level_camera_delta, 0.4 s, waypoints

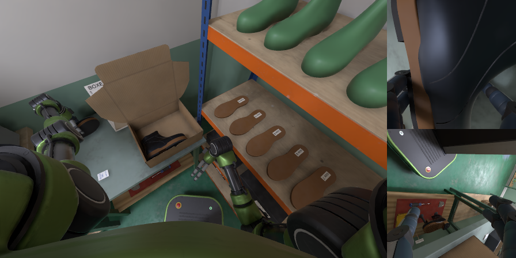R 31 755 204, -51 76 -40, -37 -62 -70, 110, tips 0 -64 151, 12 69 147, -12 59 147. L -702 739 450, 20 95 -24, -54 31 79, 90, tips 0 54 145, 12 -57 146, -12 -49 147. Base. Camera 1581, 0 85 52, 100 0 0

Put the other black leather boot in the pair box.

R500395501500500500501t500499500m500500500 L502368497500500501485t500467497i500522501m500520499 B500500500
